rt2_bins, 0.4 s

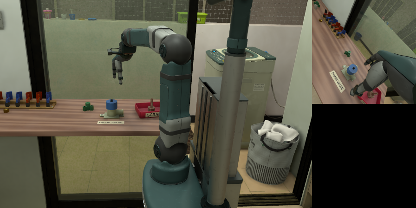R 251 -435 227, 5 2 -100, 30 -95 0, 58, tips 15 -3 125, 15 96 126, 6 44 74. Base. Camera 218 878 622, -11 -92 -37, -99 10 4

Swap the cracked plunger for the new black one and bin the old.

1 128 128 128 128 128 128 101 128 128 128 128 128 128 128 128 128 128 128 128
